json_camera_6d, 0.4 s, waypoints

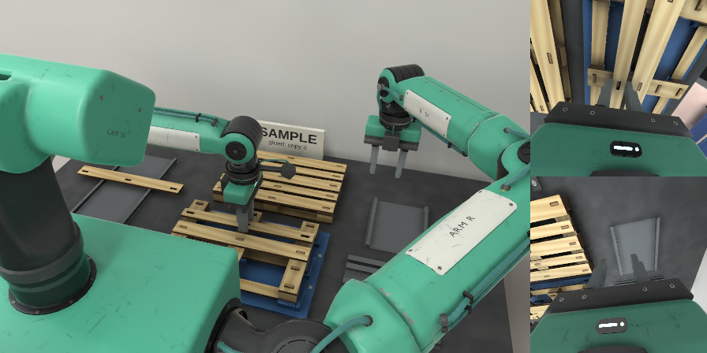R 271 -16 1017, 1 80 60, 95 17 -25, 45. L -42 97 978, 1 80 60, -30 57 -76, 24. Base. Camera 731, -1 -80 -60
{"right": {"position": [0.271, -0.016, 1.017], "rotation": [0.300, -0.574, 0.762, 0.954, 0.171, -0.246], "gripper": 0.045}, "left": {"position": [-0.042, 0.097, 0.978], "rotation": [0.954, 0.169, -0.248, -0.300, 0.574, -0.762], "gripper": 0.024}, "base": [0.000, 0.000, 0.000]}

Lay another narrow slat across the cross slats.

{"right": {"position": [0.271, -0.016, 1.017], "rotation": [0.300, -0.574, 0.762, 0.954, 0.170, -0.247], "gripper": 0.045}, "left": {"position": [-0.042, 0.102, 0.983], "rotation": [0.954, 0.168, -0.249, -0.300, 0.574, -0.762], "gripper": 0.000}, "base": [0.000, 0.000, 0.000]}
